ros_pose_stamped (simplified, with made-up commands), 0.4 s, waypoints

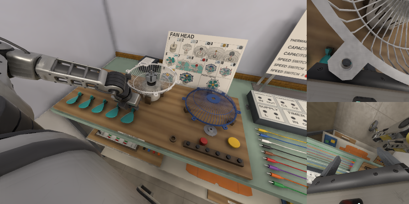R 206 -365 258, 0 0 -100, -76 65 0, 110. L 368 323 47, 33 7 -94, 19 -98 0, 30. Base. Head 32 47. Camera 108 42 477, 58 36 -73, 53 -85 0
right_pose: {position: {x: 0.2060, y: -0.3653, z: 0.2581}, orientation: {x: -0.417, y: 0.909, z: -0.002, w: 0.002}}
right_gripper: {position: 0.1100}
left_pose: {position: {x: 0.3679, y: 0.3230, z: 0.0469}, orientation: {x: -0.981, y: -0.096, z: -0.170, w: 0.017}}
left_gripper: {position: 0.0304}
base: {forward: 0.0000, left: 0.0000, turn_left: 0.000}
head: {pan: 0.561, tilt: 0.819}

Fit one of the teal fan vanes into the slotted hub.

right_pose: {position: {x: 0.2061, y: -0.3656, z: 0.2578}, orientation: {x: -0.417, y: 0.909, z: -0.002, w: 0.002}}
left_pose: {position: {x: 0.3677, y: 0.3232, z: 0.0469}, orientation: {x: -0.980, y: -0.100, z: -0.172, w: 0.013}}
left_gripper: {position: 0.0004}
base: {forward: -0.0001, left: 0.0000, turn_left: 0.000}
